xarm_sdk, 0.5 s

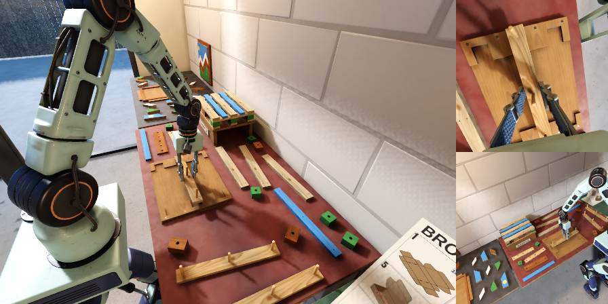R 321 257 56, -12 -2 -99, -99 -1 12, 35. Base. Camera 219 -402 630, 31 75 -59, 92 -39 -1
arm.set_servo_cartesian([321.4, 256.9, 56.0, 172.9, -1.0, -89.3])
arm.set_gripper_position(214)
base.move(0.0, 0.0, 0.0)

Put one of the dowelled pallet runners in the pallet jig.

arm.set_servo_cartesian([318.8, 261.9, 51.1, 172.7, -0.7, -90.1])
arm.set_gripper_position(0)
base.move(-0.2, 0.1, 0.0)
